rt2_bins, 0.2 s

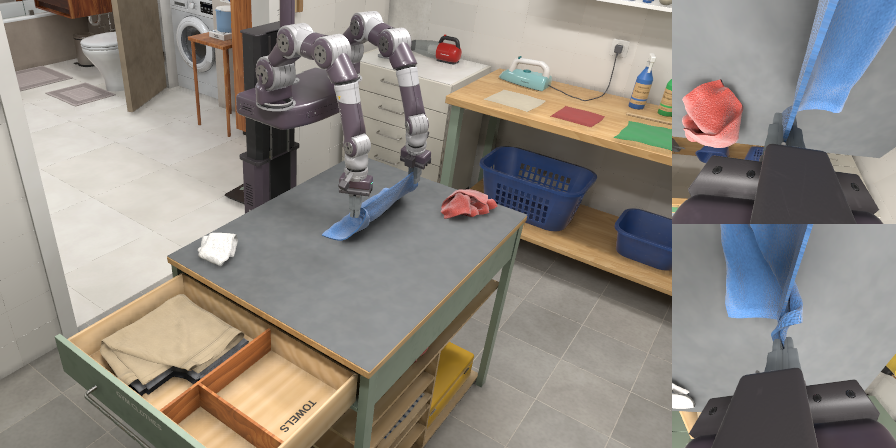R 456 -259 968, 5 -1 -100, 92 38 4, 3. L 463 86 957, -4 21 -98, -100 0 4, 7. Base. Camera 1362 -1584 1911, -51 69 -52, 79 61 4

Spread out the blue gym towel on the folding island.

0 135 128 128 127 122 123 255 135 128 127 128 123 127 255 128 128 128
